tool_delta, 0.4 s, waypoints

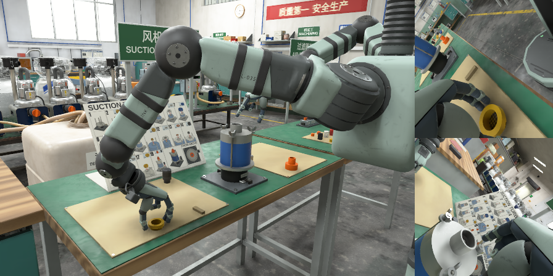R 145 195 1021, -28 96 -1, -96 -28 -6, 45, tips 13 1 104, 13 80 107, 5 37 62, -8 34 56. L -122 400 680, 0 100 0, -75 0 -66, 49, tips 13 -9 104, 20 -70 105, 5 -70 105, -8 -34 55. Base. Camera 416, 0 26 97, 100 -1 0

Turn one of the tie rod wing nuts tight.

R501497500509507472478t500517500i500488499m500500500r500499500 L500500500500500500501t500500500i500500500m500501500r500500500 B500500500
